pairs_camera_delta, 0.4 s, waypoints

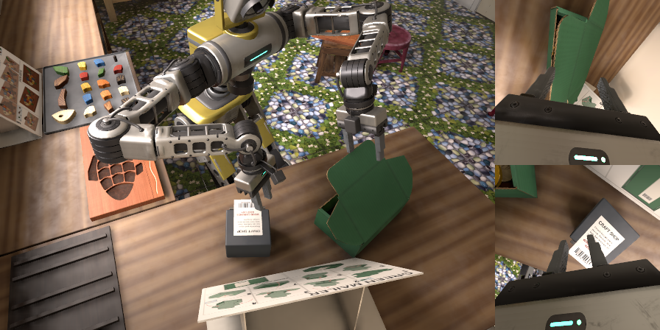R 41 92 873, 21 74 64, -57 63 -54, 34. L 301 -36 857, 27 82 50, 61 26 -75, 76. Base. Camera 867, 0 -64 -77

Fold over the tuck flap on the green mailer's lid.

R: position x=+1 y=+1 z=+0 rotation rx=-0.4 ry=+0.7 rz=+0.1 grip=+1 | L: position x=+9 y=-32 z=-51 rotation rx=-10.1 ry=+6.8 rz=-5.9 grip=-1 | base forward=+0 left=+0 turn_left=+0.0
